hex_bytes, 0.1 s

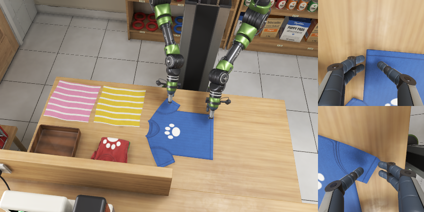R 111 1318 939, 0 100 0, 12 0 99, 33, tips 0 -26 146, 12 25 147, -12 24 146. L 324 1318 843, 0 100 0, -12 0 -99, 29, tips 0 23 145, 12 -23 147, -12 -22 147. Base. Camera 1356, 3 83 56, 100 -4 0

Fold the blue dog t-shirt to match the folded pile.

800800800800800800BDA800800800800800800800800800800800800800800800C50800800800800800800800800800800800800
